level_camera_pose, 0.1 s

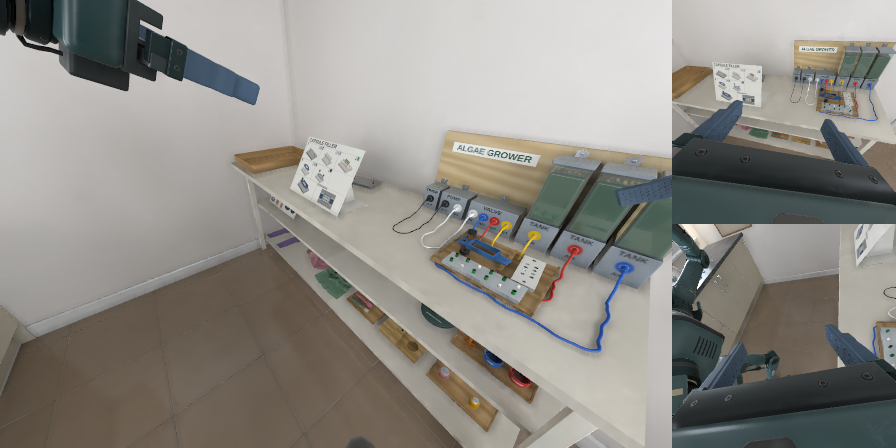R 314 99 187, -77 52 37, 50 12 86, 110. L -138 -14 308, 53 35 77, 73 27 -63, 110. Base. Head 5 31. Camera 1346, 0 52 86, 100 0 0
R578525297423552537550512586110 L466496327553535577573527437110 B500500500 E500500

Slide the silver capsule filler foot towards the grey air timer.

L465496327553535577573526437110 B543519500
